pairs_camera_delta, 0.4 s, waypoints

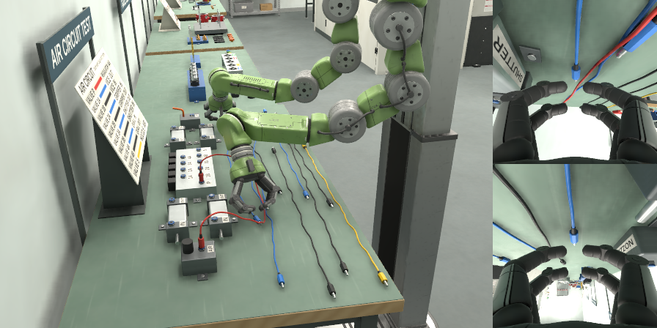R -106 -197 1944, -5 41 91, -99 9 -10, 20, tips 18 -18 130, 18 18 131, -18 17 131, -18 -18 131. L 32 127 1268, 27 94 -21, 93 -19 31, 20, tips 18 18 130, 18 -18 130, -18 -18 131, -18 18 131. Base. Camera 709, -4 -90 -44

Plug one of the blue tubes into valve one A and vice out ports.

R: position x=+1 y=+11 z=+5 rotation rx=+13.8 ry=-1.6 rz=+1.3 grip=+1 thumb thumb_x=+0 thumb_y=+0 thumb_z=+0 index index_x=+0 index_y=+0 index_z=+0 middle middle_x=+0 middle_y=+0 middle_z=+0 ring ring_x=+0 ring_y=+1 ring_z=+0 | L: position x=+1 y=+10 z=+6 rotation rx=-13.0 ry=+2.7 rz=-4.1 grip=-1 thumb thumb_x=+0 thumb_y=+0 thumb_z=+0 index index_x=+0 index_y=+0 index_z=+0 middle middle_x=+0 middle_y=+0 middle_z=+0 ring ring_x=+0 ring_y=+0 ring_z=+0 | base forward=+0 left=+0 turn_left=+0.0
